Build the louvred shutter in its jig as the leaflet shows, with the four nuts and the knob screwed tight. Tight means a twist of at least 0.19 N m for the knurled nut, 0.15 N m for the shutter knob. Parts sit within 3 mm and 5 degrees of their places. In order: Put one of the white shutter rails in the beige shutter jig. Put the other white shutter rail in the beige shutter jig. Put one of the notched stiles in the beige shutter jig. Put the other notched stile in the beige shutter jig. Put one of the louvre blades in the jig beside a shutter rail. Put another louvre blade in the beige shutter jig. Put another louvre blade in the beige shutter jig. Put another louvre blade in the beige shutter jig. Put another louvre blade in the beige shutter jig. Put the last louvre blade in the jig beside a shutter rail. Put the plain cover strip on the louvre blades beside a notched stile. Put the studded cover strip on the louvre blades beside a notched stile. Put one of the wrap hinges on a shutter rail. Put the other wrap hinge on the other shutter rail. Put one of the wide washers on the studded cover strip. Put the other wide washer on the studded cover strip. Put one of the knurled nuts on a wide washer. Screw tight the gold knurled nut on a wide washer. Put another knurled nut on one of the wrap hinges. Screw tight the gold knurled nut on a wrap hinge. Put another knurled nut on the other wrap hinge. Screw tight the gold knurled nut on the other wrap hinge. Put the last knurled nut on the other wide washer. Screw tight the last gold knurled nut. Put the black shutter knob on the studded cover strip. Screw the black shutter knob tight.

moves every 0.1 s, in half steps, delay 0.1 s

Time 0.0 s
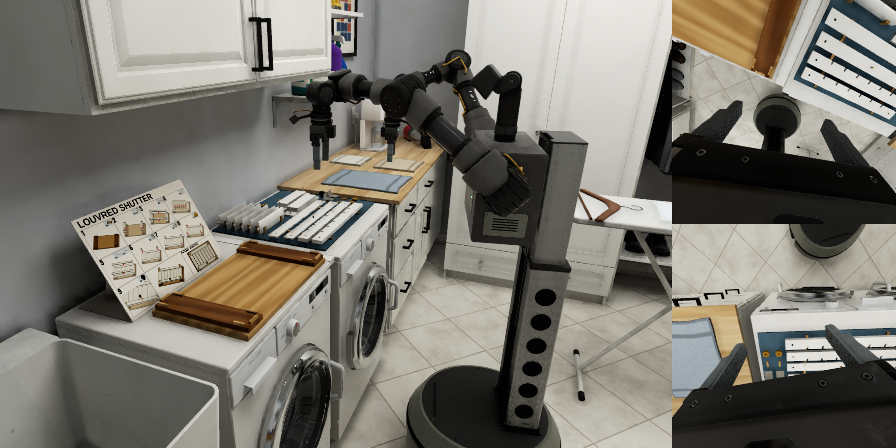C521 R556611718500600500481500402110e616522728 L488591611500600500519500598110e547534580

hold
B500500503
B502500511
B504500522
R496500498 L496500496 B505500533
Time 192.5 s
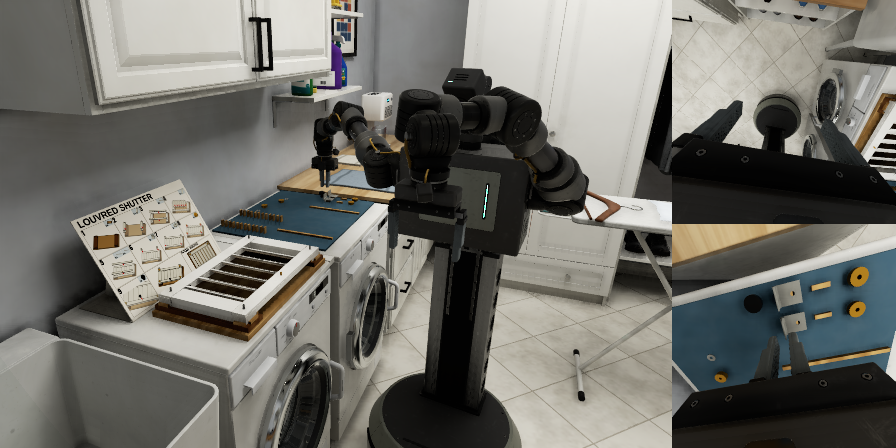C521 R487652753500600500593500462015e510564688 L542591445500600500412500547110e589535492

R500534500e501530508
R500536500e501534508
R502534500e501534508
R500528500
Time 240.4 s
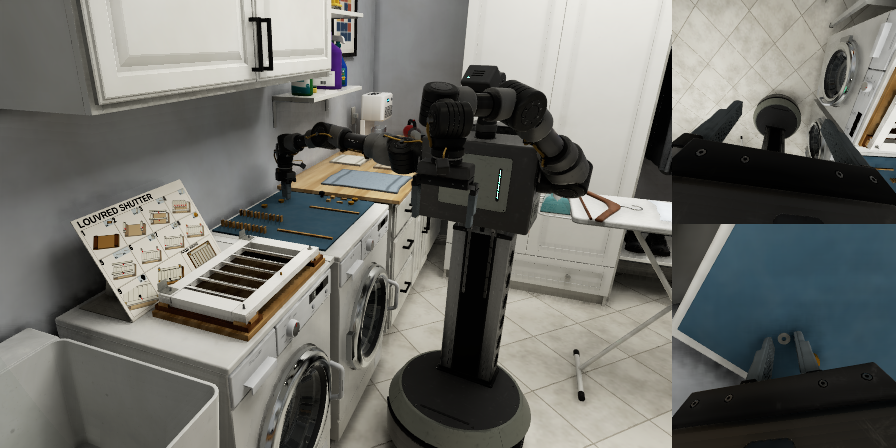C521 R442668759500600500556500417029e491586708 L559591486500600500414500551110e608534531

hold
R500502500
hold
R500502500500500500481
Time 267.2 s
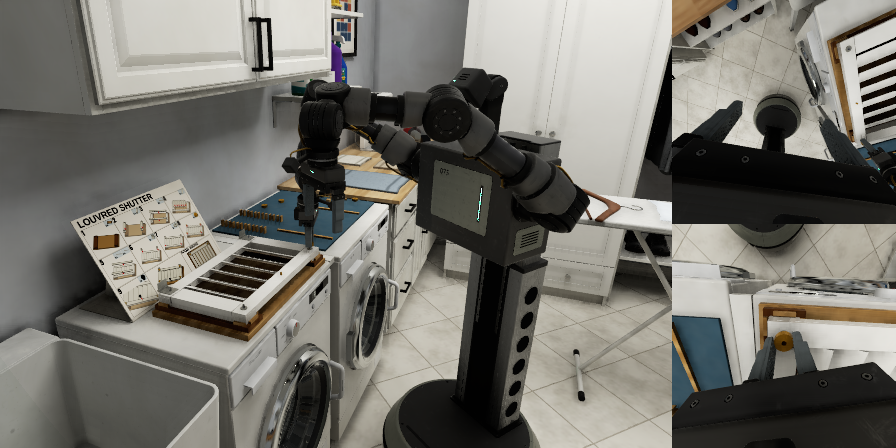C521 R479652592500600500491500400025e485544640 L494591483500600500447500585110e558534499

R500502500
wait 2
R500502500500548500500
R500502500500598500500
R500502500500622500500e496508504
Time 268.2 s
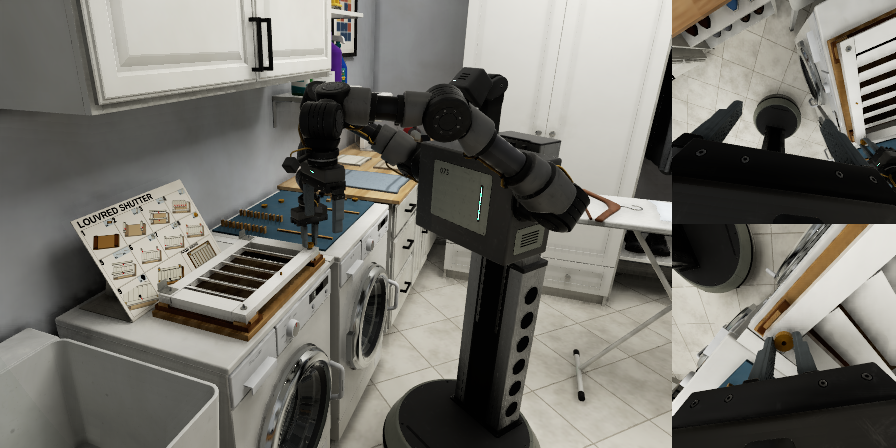C521 R479653592500600500412500452025e484545641 L494591483500600500447500585110e558534499

R500502500500626500500
R500502500498626500500
R500502500498626500500
R500502500500626498500
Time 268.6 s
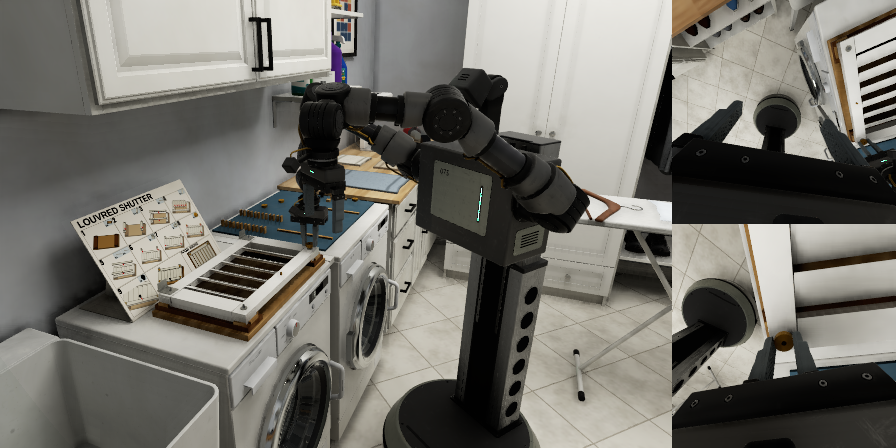C521 R479653592499600500407500537025e484546641 L494591483500600500447500585110e558534499

R500502500500626498500e496508504
R500502500500626498500
R500502500498628500500
R500502500498624500500
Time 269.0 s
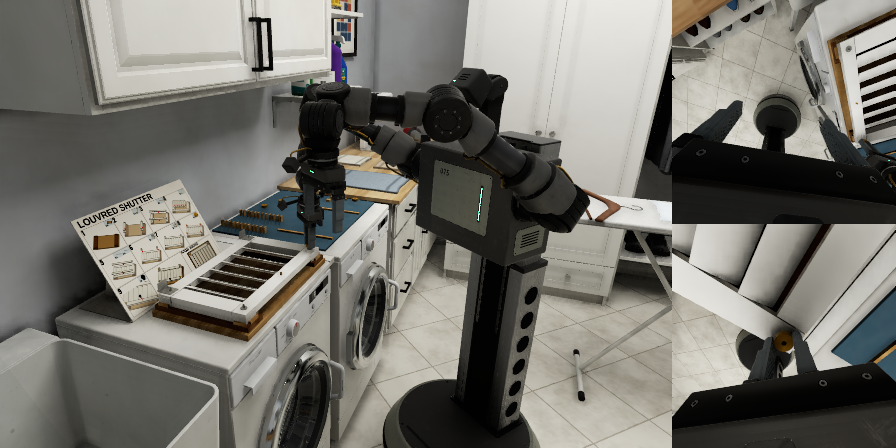C521 R479653592500600500470500595025e484547642 L494591483500600500447500585110e558534499

R500502500500624500500e495510506
R500500500500626498500
R500500500498626500500
R500500500500624500500
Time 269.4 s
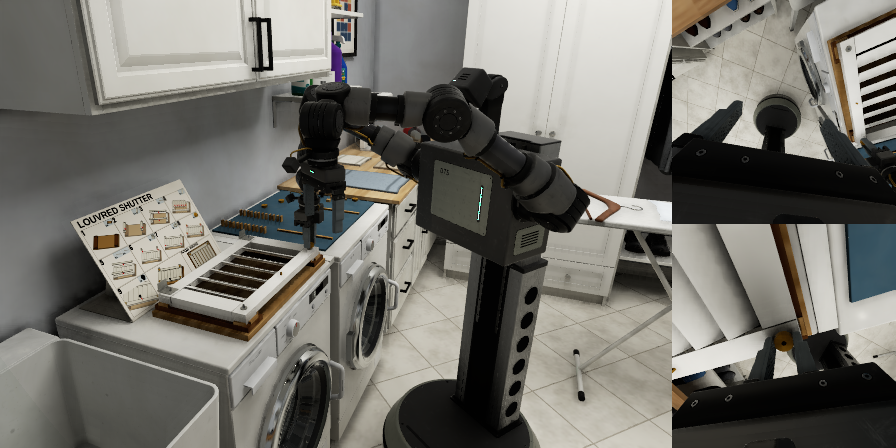C521 R479653592500600500555500584025e483548643 L494591483500600500447500585110e558534499

R500500500500624500500
R500500500500624500500e497508506
R500500500500626500500
R500500500498626500500
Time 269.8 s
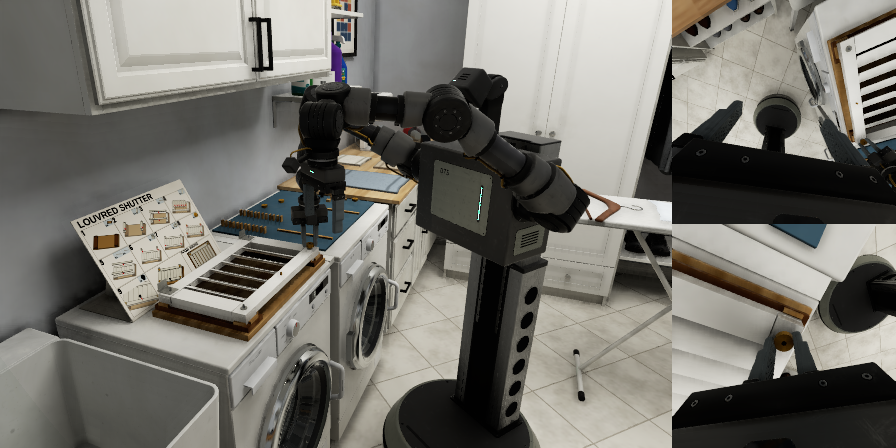C521 R479653592500600500599500512025e483549643 L494591483500600500447500585110e558534499

R500500500498626500500
R500500500500624500500e498508504
R500500500500616498500
R500500500498576498500
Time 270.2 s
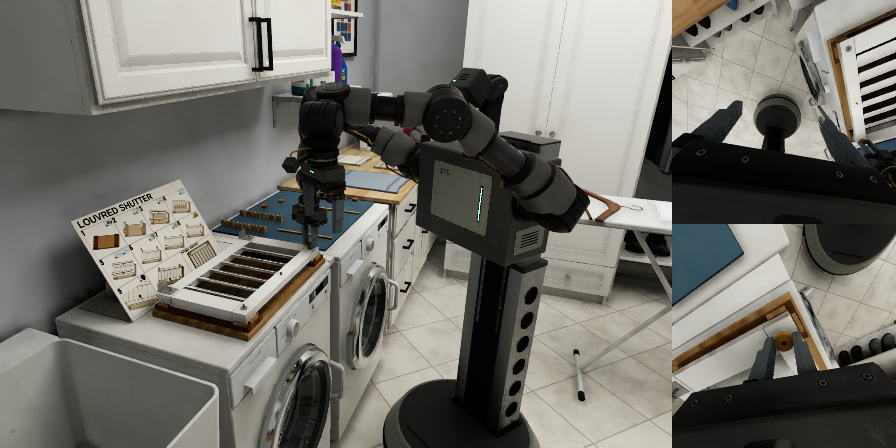C521 R479653592499600500572501431025e483550643 L494591483500600500447500585110e558534499

R500500500500530500500
hold
hold
R500500500500450500514
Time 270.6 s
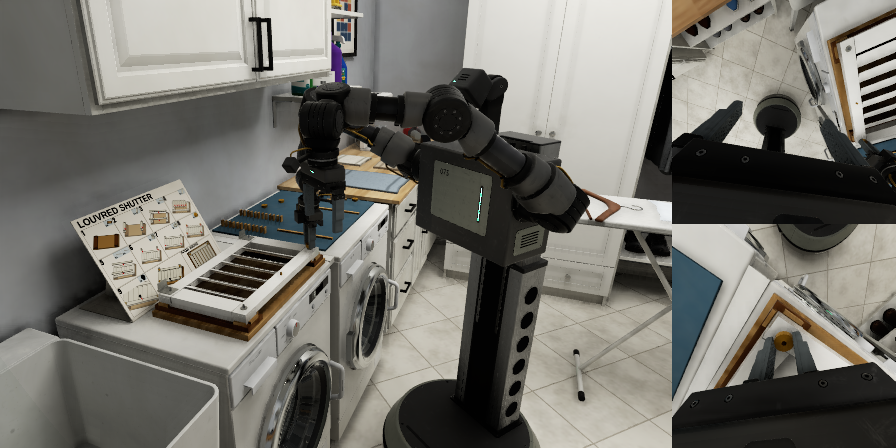C521 R479653592500600500545500411025e483550644 L494591483500600500447500585110e558535500

R500500500500400500506
R500500500500376500500
R500498500500374500500e500498500
R500498500500374500500
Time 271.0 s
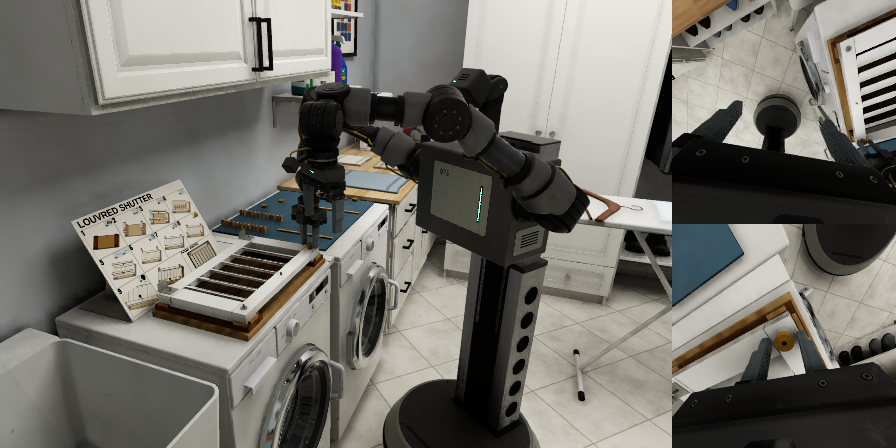C521 R479653592500600500586500448031e483549643 L494591483500600500447500585110e558535500

R500500500500374500500
R502500500500374502500
R502500500500372502500e500500498
R500500498500374500500
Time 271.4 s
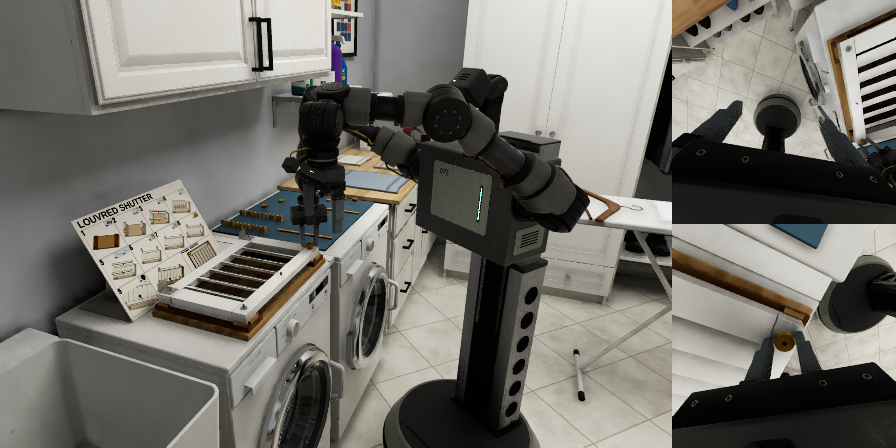C521 R479653592500600500594500534031e483548643 L494591483500600500447500585110e558534499

R500500498500374500500
R500500500500372500500
R500498500500374502500
R500498500500372502500e502498500
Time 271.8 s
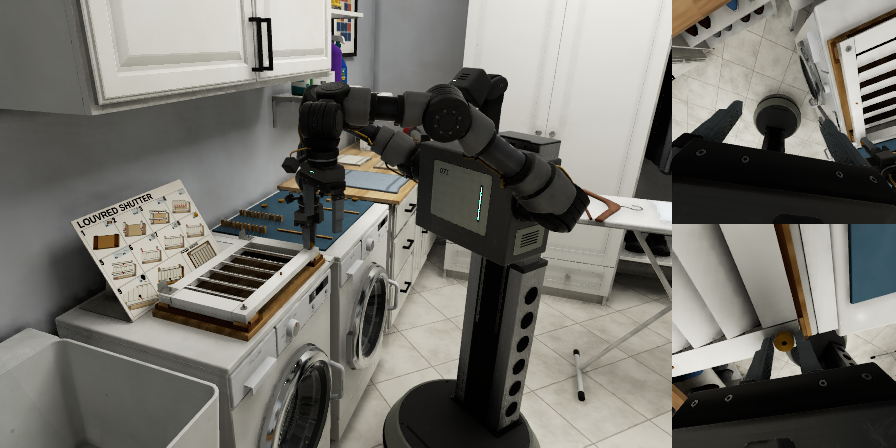C521 R479653592500600500532500595031e483548642 L494591483500600500447500585110e558534499

R502500500500372500500
R500500500500372500500
R500500500500374500500
R500500500500372500500e500498500
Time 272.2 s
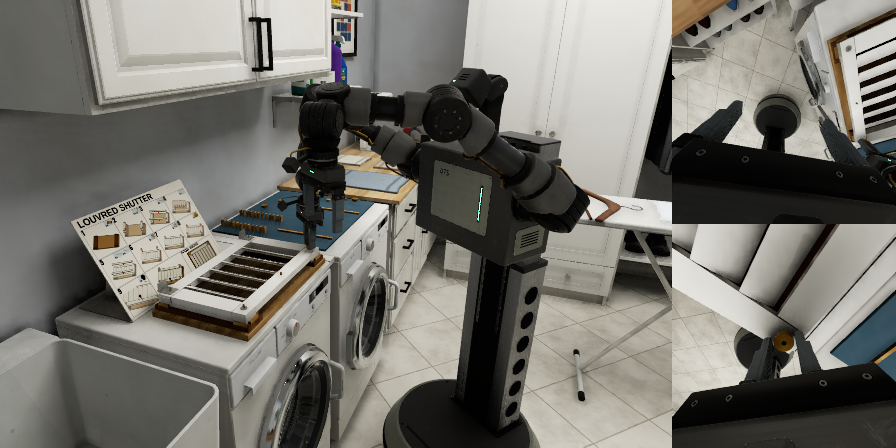C521 R479653592500600500447500585031e484547642 L494591483500600500447500585110e558534499

R502500500500374500500
R500500500500374502500
R500500500500374502500
R500498500500372500500e502498500
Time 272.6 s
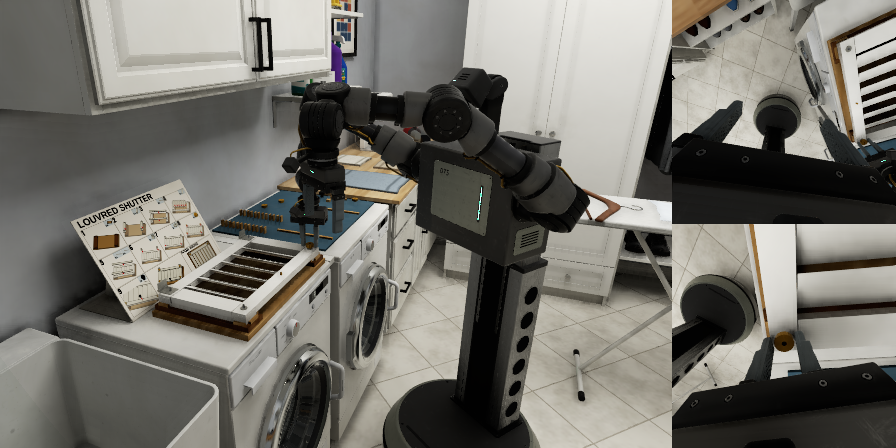C521 R479653592500600500401500511031e484546641 L494591483500600500447500585110e558534499

R500498500500372500500
R500500500500374500500
R500500500500390500486
R500500500500472500500
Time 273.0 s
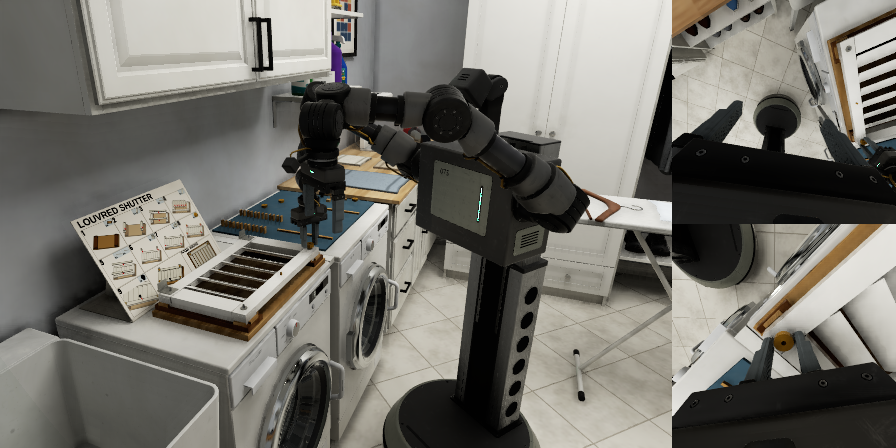C521 R479653592500600500429500429031e485545641 L494591483500600500447500585110e558534499

R500500500500564500500e498506504
R502500500500616500500
R502500500500628500500
R500500498500628500493
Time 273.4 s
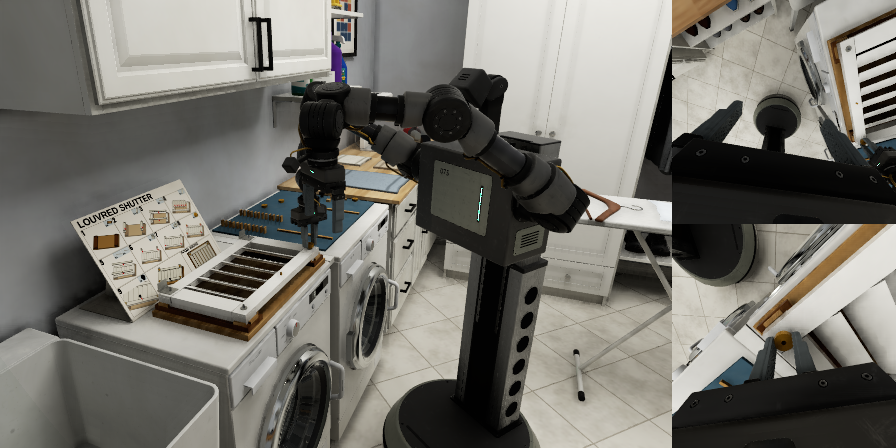C521 R479653592500600500417500445023e484545641 L494591483500600500447500585110e558534499

R500500498500626500504e495508506
R500500498500626500500
R500500500498628500500
R500500500498626500500
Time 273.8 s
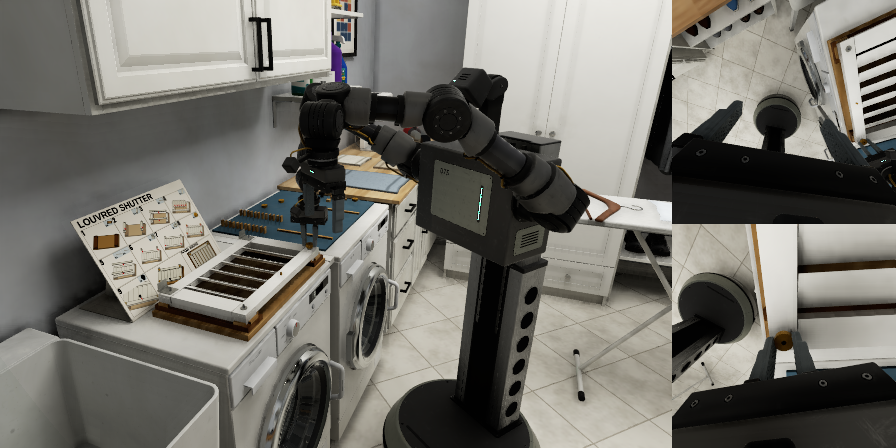C521 R479653592500600500405500531023e484546641 L494591483500600500447500585110e558534499

R500500500500628500500
R500500500500626498500e498508504
R500500500498626498500
R500500500500626500500
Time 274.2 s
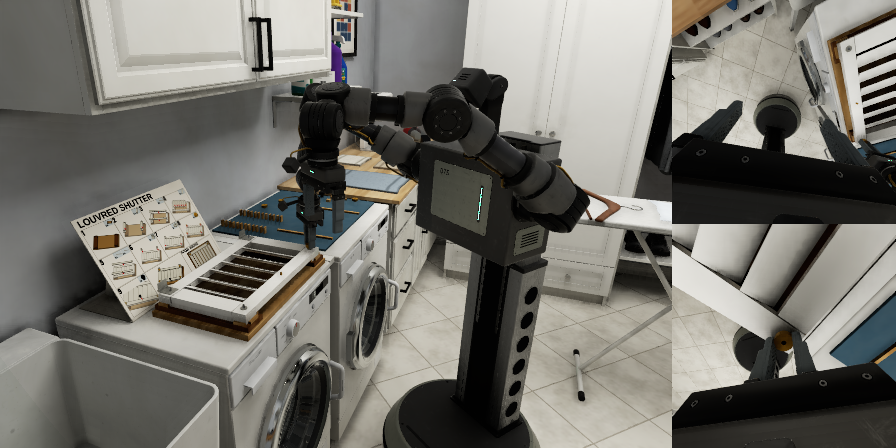C521 R479653592500600500465500594023e484547642 L494591483500600500447500585110e558534499

R500500500500628500500
R500500500500628500500e497508506
R500500500500628500500
R500500500500628500500
